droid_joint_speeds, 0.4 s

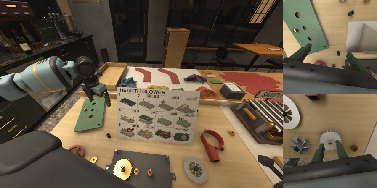R joints 90 79 -85 135 -108 80 28, 331 -333 68, 0 0 -100, 50 -87 1, 35. L joints 108 71 -79 111 90 -95 40, 448 381 182, 0 0 -100, 0 -100 0, 110. Torso joints 423. Base. Camera 184 30 560, 71 27 -65, 36 -93 0

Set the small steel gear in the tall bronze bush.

[-0.16, 0.01, -0.08, -0.04, -0.21, -0.18, 0.00, 0.68, 0.00, 0.00, 0.00, 0.00, 0.00, 0.00, 0.00, 0.00, 0.000, 0.000, 0.000, 0.000]
